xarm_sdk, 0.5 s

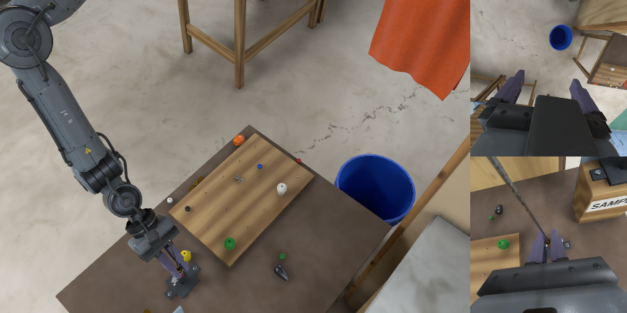R 404 -592 97, 71 0 -70, 0 -100 0, 14. L 541 374 592, 0 0 -100, 0 -100 0, 94. Base. Camera 710 -742 1040, -37 40 -84, 74 68 0
right.set_servo_cartesian([404.4, -591.9, 97.2, -179.8, -45.4, 0.1])
right.set_gripper_position(127)
left.set_servo_cartesian([540.8, 373.9, 591.7, -180.0, 0.0, 0.0])
left.set_gripper_position(850)
base.move(0.0, 0.0, 0.0)

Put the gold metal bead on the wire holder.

right.set_servo_cartesian([404.2, -591.9, 91.3, -179.9, -45.4, 0.1])
right.set_gripper_position(262)
base.move(0.0, 0.2, 0.0)
